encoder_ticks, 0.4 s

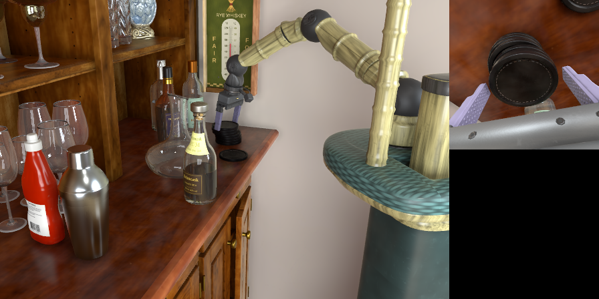R joints -10 61 33 72 -37 46 10, 636 300 73, 14 12 -98, -64 77 1, 110. Torso joints 881. Camera -823 740 540, 90 -27 -35, -28 -96 1
1938,2746,2427,2870,1629,2572,2156,110,881

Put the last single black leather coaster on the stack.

1931,2679,2437,2941,1646,2596,2167,110,881
